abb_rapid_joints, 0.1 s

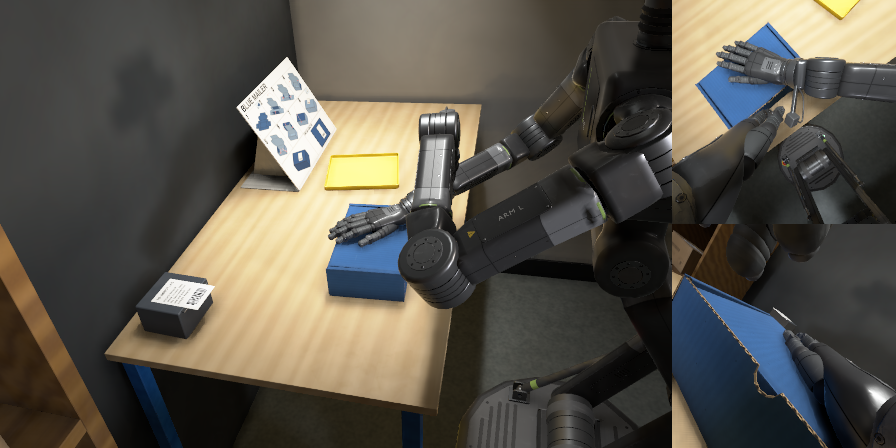R joints 23 28 -54 89 4 -18 34, 500 -40 821, 40 29 -87, 71 50 50, 30, tips 56 104 75, 27 143 97, 4 153 102, -18 144 98, -40 122 86. L joints 58 21 -70 116 71 -99 88, 271 -16 982, -66 -15 -73, -75 9 66, 30, tips 55 -104 75, 27 -143 97, 4 -155 100, -17 -140 103, -40 -123 85. Torso joints 383. Base. Camera 186 975 1649, 29 -77 -57, -95 -30 -9
T_ROB_R: MoveAbsJ [23.4,28.3,-54.4,88.9,4.1,-18.2,34.2], vmax, fine, tool0;
T_ROB_R: g_MoveTo 29.7;
T_ROB_R: Set_thumb [55.6,103.6,74.7];
T_ROB_R: Set_index [27.0,143.4,96.5];
T_ROB_R: Set_middle [4.4,153.3,101.7];
T_ROB_R: Set_ring [-18.2,144.4,97.8];
T_ROB_R: Set_little [-40.0,122.3,85.6];
T_ROB_L: MoveAbsJ [57.8,21.2,-69.6,115.9,70.5,-99.2,87.8], vmax, fine, tool0;
T_ROB_L: g_MoveTo 30.4;
T_ROB_L: Set_thumb [55.2,-103.6,74.7];
T_ROB_L: Set_index [26.7,-143.0,97.1];
T_ROB_L: Set_middle [4.2,-154.9,99.7];
T_ROB_L: Set_ring [-17.2,-140.0,103.4];
T_ROB_L: Set_little [-39.9,-123.1,85.3];
Set_torso [383.3];
Set_base [0.0,0.0,0.0];

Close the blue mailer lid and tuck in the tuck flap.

T_ROB_R: MoveAbsJ [21.7,27.2,-53.0,87.6,1.2,-16.6,33.7], vmax, fine, tool0;
T_ROB_R: g_MoveTo 30.3;
T_ROB_R: Set_thumb [57.6,102.4,75.4];
T_ROB_R: Set_index [26.9,142.4,97.6];
T_ROB_R: Set_middle [4.4,153.0,101.7];
T_ROB_R: Set_little [-39.6,122.4,85.6];
T_ROB_L: MoveAbsJ [57.1,26.7,-70.9,127.1,64.4,-99.6,91.2], vmax, fine, tool0;
T_ROB_L: g_MoveTo 30.0;
T_ROB_L: Set_middle [4.7,-153.5,101.5];
T_ROB_L: Set_ring [-17.5,-145.0,97.2];
T_ROB_L: Set_little [-39.3,-122.9,85.1];
Set_base [0.0,0.1,0.0];
